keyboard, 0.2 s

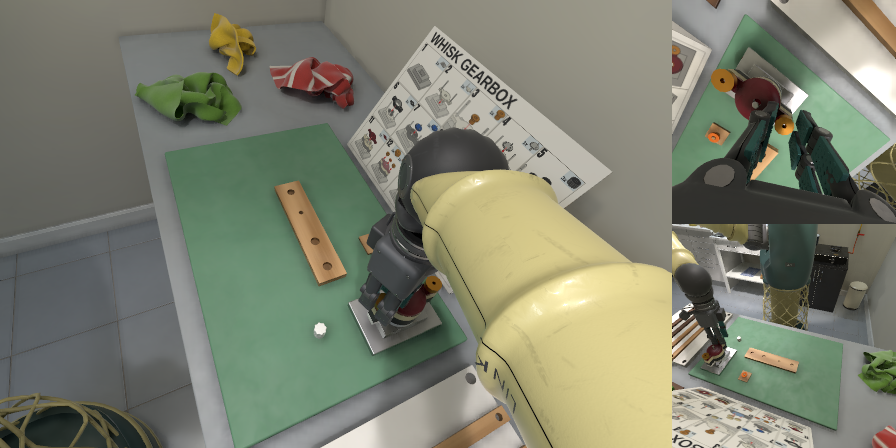R 121 424 198, 0 100 0, -71 0 -71, 26. Base. Camera 1361, 10 80 60, 99 -12 0

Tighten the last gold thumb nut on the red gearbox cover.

> q23
